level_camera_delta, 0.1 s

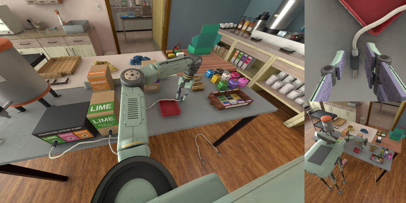R 205 503 509, -8 99 -12, -82 0 58, 31. Base. Camera 1345, 0 74 68, 100 0 0

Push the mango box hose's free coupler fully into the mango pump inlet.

R499510499500500500500 B500500500
